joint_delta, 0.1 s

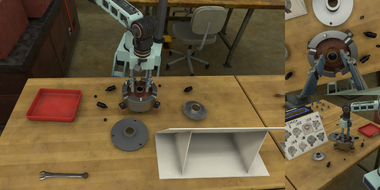R joints 45 47 89 102 -47 81 40, 470 100 984, 0 0 -100, 22 -98 0, 50. Torso joints 274. Base. Camera 1079 175 1583, -68 -7 -73, -16 99 6

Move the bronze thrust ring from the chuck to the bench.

R503492508490509511494491
